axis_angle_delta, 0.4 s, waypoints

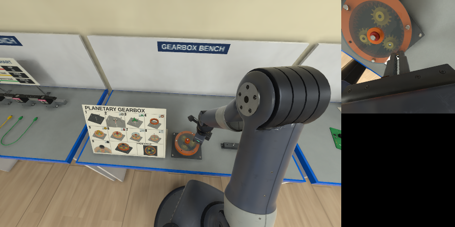R 361 211 76, 0 1 -100, 100 -3 0, 8. Base. Camera 5 192 751, 53 30 -80, 49 -87 0

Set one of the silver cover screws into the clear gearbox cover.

position: 0.0 -0.1 -0.2; rotation: 0.00 0.00 -1.00 37.8; gripper: 1.8
base: 0.0 0.0 0.0
